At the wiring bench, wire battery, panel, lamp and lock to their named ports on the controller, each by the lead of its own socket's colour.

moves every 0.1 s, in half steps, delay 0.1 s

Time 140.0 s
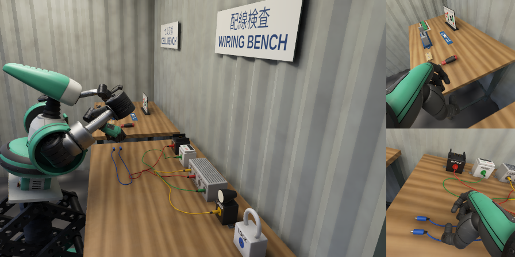C517 R393631607496591541599500511014t517526606i517567607m506543574r490540566l479539559e424559524 L384609671541591510524500403015t517474607i517432608m506456574r490460566l479461559e287587639

R454548544503464501500e519588526
R471544531503472501500e515576517
R486532522503480501500e514562507
R493520510e510540502
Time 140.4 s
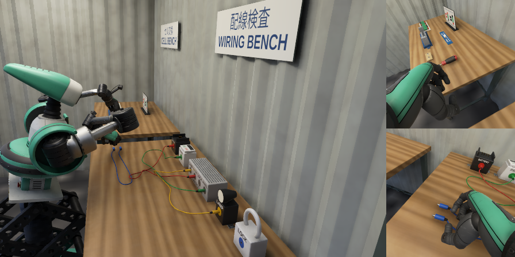C517 R384639615486591539594500533014t517526606i517567607m506543574r490540566l479539559e427576531 L384609671541591510523500403015t517474607i517432608m506456574r490460566l479461559e287587639

R499508503
hold
R502500499500500500500
hold
R499504503
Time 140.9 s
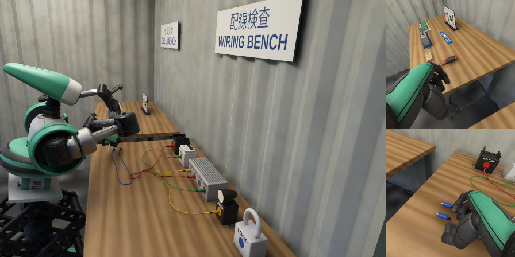C517 R383641616485591539593500536014t517526606i517567607m506543574r490540566l479539559e429581531 L384609671541591510523500403015t517474607i517432608m506456574r490460566l479461559e287587639

R499510507e500518504
R498520514e498536510
R499530521500498500500e498548510
R498536519e496556511
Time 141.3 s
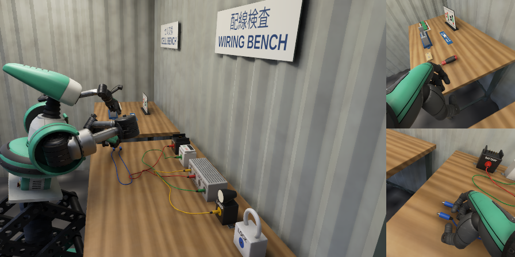C517 R383644618485591539593500536014t517526606i517567607m506543574r490540566l479539559e428585532 L384609671541591510523500403015t517474607i517432608m506456574r490460566l479461559e287587639

R498536514e498558505
R499532507e499552503
R500522504e501538497
R500514500e501526497
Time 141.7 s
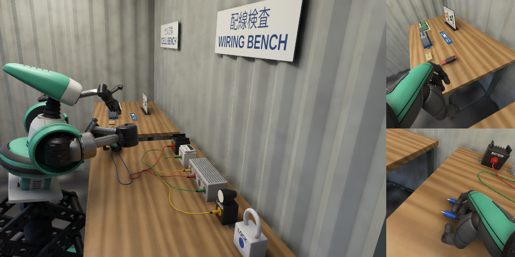C517 R383651621484591539593500537014t517526606i517567607m506543574r490540566l479539559e428595533 L384609671541591510523500403015t517474607i517432608m506456574r490460566l479461559e287587639

hold
hold
R500502500
Rt499500501
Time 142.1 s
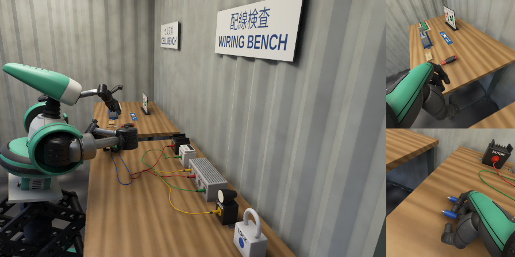C517 R383652621484591539593500537014t518526606i517567607m506543574r490540566l479539559e428599533 L384609671541591510523500403015t517474607i517432608m506456574r490460566l479461559e287587639

Rt499502501i500498501
R503502501t499505500i500496500
Rt500505500i501495500e503516496
R505504502i501495500
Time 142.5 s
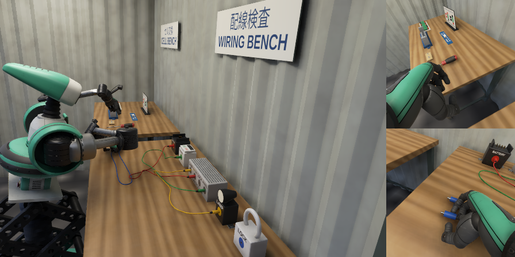C517 R383652621484591539593500537011t518529606i517565608m506543574r490540566l479539559e428599533 L384609671541591510523500403015t517474607i517432608m506456574r490460566l479461559e287587639

R505502502i501495500e504524494
Ri500495500
Rt499502500i500495500
R500502500t499503500i500495500
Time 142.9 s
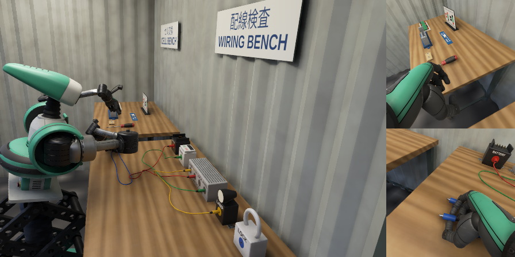C517 R384652621484591539593500537005t518531606i518560608m506543574r490540566l479539559e428602532 L384609671541591510523500403015t517474607i517432608m506456574r490460566l479461559e287587639

Rt500504500i500501500
Rt500503499i501497498m500500499r500500499
Rt501507496i502492495m500500497r500500497l500500498
Rt501511494i502488493l501500497
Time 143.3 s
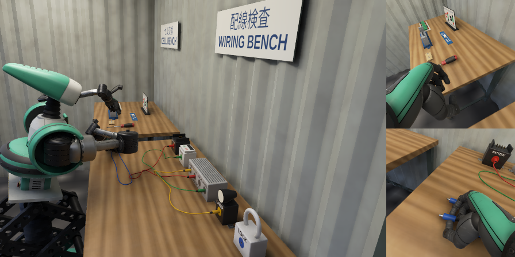C517 R384652621484591539593500537003t518533606i519558608m506543574r490540566l479539559e428602532 L384609671541591510523500403015t517474607i517432608m506456574r490460566l479461559e287587639

Ri502489494m500500497r500500497
Rt500511495i502489495m500500497r500500497l501501498
Rm500500497l500500498
R500498500m500500497r500500497l500500498
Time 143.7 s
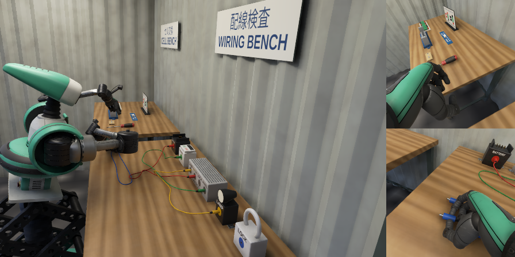C517 R384652621484591539593500537001t518534606i519557607m506543570r490540562l479540556e428602532 L384609671541591510523500403015t517474607i517432608m506456574r490460566l479461559e287587639

R500496500m500500497r500500497l500500498e501510497
R501484497502502499500e501510497
R506468493502508499500t500508496i501492496m500500497r500501497l500501498
R515452480500516500500t500504498i500495498m500500497l500501498
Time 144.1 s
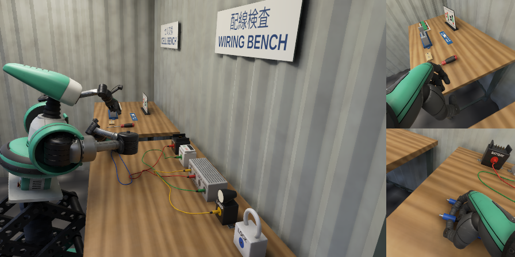C517 R384650621485591540593500536001t518534606i519557607m506543566r491540559l479540553e428604532 L384609671541591510523500403015t517474607i517432608m506456574r490460566l479461559e287587639

R531442463500522500500i501495498
R549444444500528500500m500501498r499501499l500501499e531460472
R562450429500530500500t501506497i502493497l500501499e538436463
R568460420500532500500t501507496i502492496m500501499r499501499e540422453
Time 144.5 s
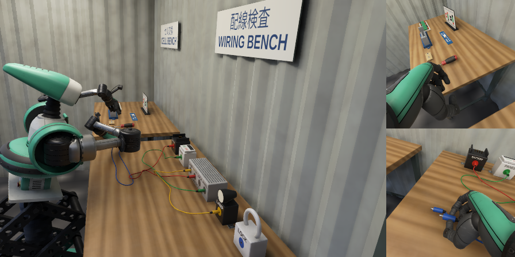C517 R391640613491591542598500521002t518534606i519557608m506544563r490541557l478541551e432599530 L384609671541591510523500403015t517474607i517432608m506456574r490460566l479461559e287587639

R571470416498534501500t501509495i501491495r500502499e538424445
R573476415498534501500t501510495i501490494e531420439
R576480416497534499500t501511494i502489493e529434435
R576484416497532499500e525438431
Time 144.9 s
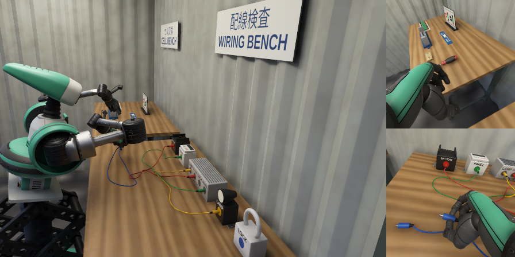C517 R406634596500590543600500499002t518534606i519557608m506545563r490543556l478542551e439584519 L384609671541591509523500403015t517474607i517432608m506456574r490460566l479461559e287587639

R575490414498532501500t501512494e519438427
R577492413498534501500t502512493e515436424
R577494413498534501500e507440421
R577494413498534501500e509462421
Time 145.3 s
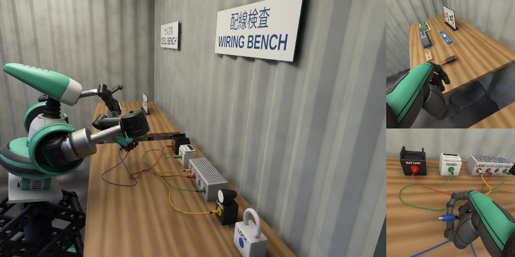C517 R423631577511591541597500474001t516534606i526555607m506545563r490543556l478542551e444569500 L384609671541591510523500403015t517474607i517432608m506456574r490460566l479461559e287587639

R576496416498534501500e514486421
R576498416498534501500t505512493i495490494e513502423
R576502418497534499500
R576502418497534499500t505510494e504498423
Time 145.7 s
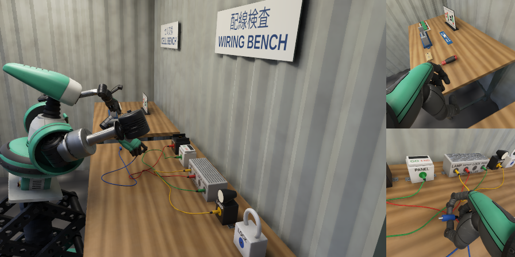C517 R436631563518591538589501455001t517534606i526555607m506545563r490543556l478542551e446567488 L384609671541591509523500403015t517474607i517432608m506456574r490460566l479461559e287587639

R576504418498532501500t505511493i495489493e495490423
R576504418498532501500t505512493e493496424
R576506418500534500500t504510494i496490494e495512427
R577508420499534498500t502511494i502491496e496522431
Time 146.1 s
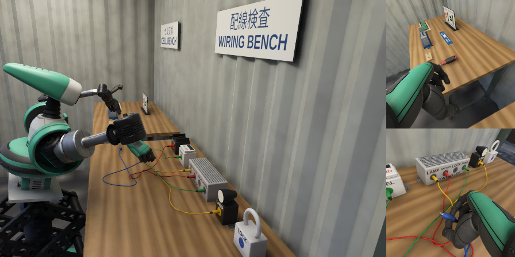C517 R452632546526591532577501436001t521534606i519556607m506545563r490543556l478542551e446567472 L384609671541591510523500403015t517474607i517432608m506456574r490460566l479461559e287587639

R578510422499534498500e494522435
R579512423498532501500t500512494i502490495
R579514423498532501500t499510495i501491495
R580514425500532500500t499509495
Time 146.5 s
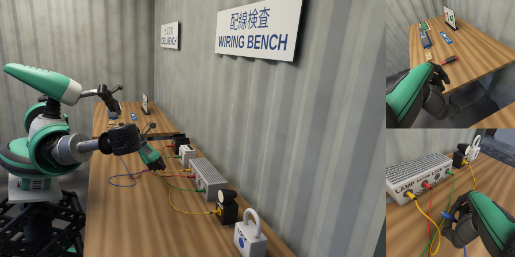C517 R468634530532591525561501421001t522534606i519557608m506545563r490543556l478542551e444572458 L384609671541591509523500403015t517474607i517432608m506456574r490460566l479461559e287587639

R581520427499534498500t500510495
R580524436499532498500t500511494i502489494
R574526446497528499500
R560526463498522501500
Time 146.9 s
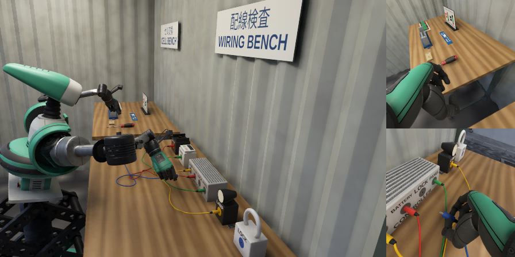C517 R484638516537591517542501409001t521534606i518557608m506545563r490543556l478542551e443577450 L384609671541591510523500403015t517474607i517432608m506456574r490460566l479461559e287587639

R543524480500518500500
R528518494
R513508499499504498500t499507496i501493496
Rt499504498i501496498
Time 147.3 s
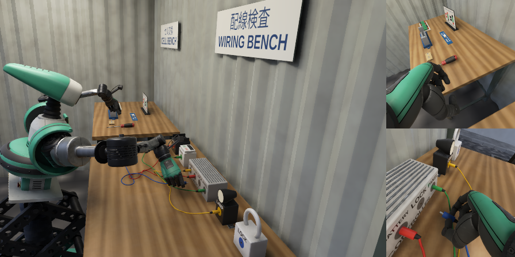C517 R493643512538592513532500405001t521534606i518557608m506545563r490543556l478542551e444579451 L384609671541591510523500403015t517474607i517432608m506456574r490460566l479461559e287587639

hold
Rt499504498
Ri501495497
hold
